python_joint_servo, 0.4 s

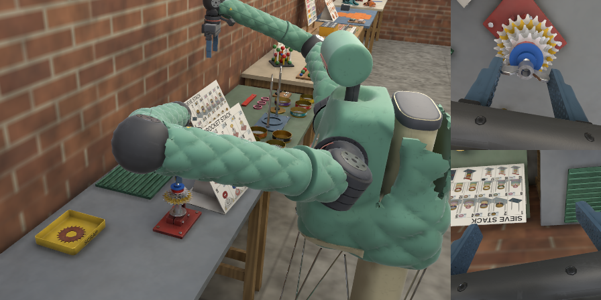R joints 142 77 -116 104 -73 112 -153, 609 -590 1261, 0 0 -100, 0 100 0, 110. L joints 115 37 -111 128 103 -74 110, 569 57 1009, 0 0 -100, -41 91 0, 54. Torso joints 618. Base. Camera 188 1299 1738, 16 -88 -44, -98 -20 4
right.servo_j([2.487, 1.353, -2.022, 1.811, -1.281, 1.955, -2.671])
right.gripper.move(0.110)
left.servo_j([2.015, 0.642, -1.934, 2.232, 1.796, -1.286, 1.919])
left.gripper.move(0.054)
torso.move(0.618)
base.move(0.000, 0.000, 0.000)

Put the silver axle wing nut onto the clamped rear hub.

left.servo_j([2.004, 0.641, -1.940, 2.233, 1.781, -1.279, 1.925])
left.gripper.move(0.045)
